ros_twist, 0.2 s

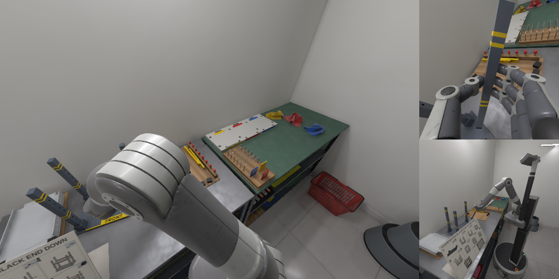R 540 291 232, 77 -49 -41, -63 -67 -39, 14, tips 0 -20 175, 30 21 177, 0 17 178, -30 14 178. Base. Camera 23 138 806, 75 -17 -64, -22 -97 0

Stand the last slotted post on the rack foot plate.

twist: {linear: {x: -0.090, y: 0.098, z: 0.079}, angular: {x: -0.47, y: -0.15, z: 0.52}}
gripper: {position: 0.000}
thumb: {thumb_x: 0.000, thumb_y: -0.001, thumb_z: 0.008}
index: {index_x: 0.000, index_y: 0.000, index_z: 0.000}
middle: {middle_x: 0.000, middle_y: 0.000, middle_z: 0.000}
ring: {ring_x: 0.000, ring_y: 0.000, ring_z: 0.000}
cmd_vel: {linear: {x: 0.000, y: 0.000}, angular: {z: 0.00}}
